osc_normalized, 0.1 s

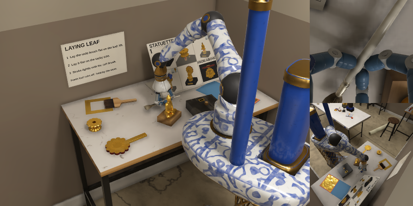R 531 -123 822, -2 -5 -100, -95 30 0, 11, tips 0 -16 132, 10 7 131, -10 7 131. Base. Camera -441 933 1763, 58 -60 -55, -73 -69 -3

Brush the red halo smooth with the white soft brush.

[0.026, 0.144, 0.024, -0.031, 0.019, -0.002, 1.00, 0.000, 0.000, 0.000, 0.000, 0.000, 0.000, 0.000, 0.000, 0.000, 0.000, 0.000, 0.000]
